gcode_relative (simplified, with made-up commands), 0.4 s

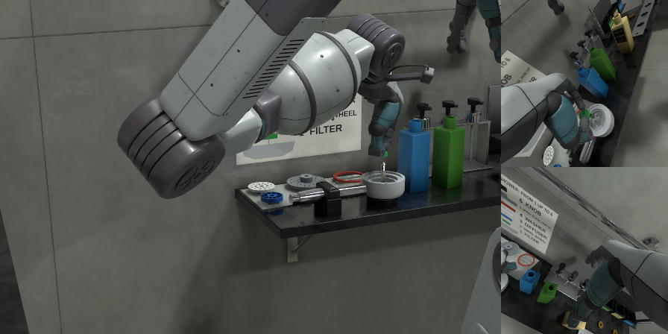R 528 -278 272, 0 0 -100, 100 0 0, 119, tips 21 -14 152, 30 130 154, 6 130 155. L 494 -40 98, 8 9 -99, -75 66 0, 11, tips 25 -36 133, 27 -77 136, 9 -56 78. Camera -813 755 532, 89 -36 -29, -38 -92 -2

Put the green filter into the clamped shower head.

T2 G91 G1 X-3.6 Y-4.4 Z-8.5 A0.0 B0.0 C0.0 S0.0
